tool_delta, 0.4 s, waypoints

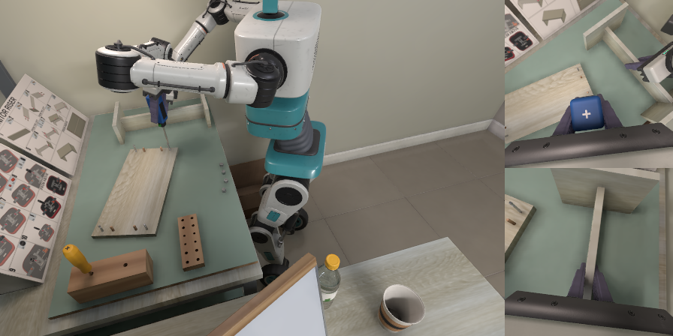R -442 735 1110, -33 94 -9, -27 0 96, 16. L -373 577 898, -30 95 7, 24 0 97, 42. Base. Camera 1534, -3 69 72, 100 4 0

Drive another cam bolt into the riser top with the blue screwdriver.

R500500500501500500484 L503500489500500500490 B500500500
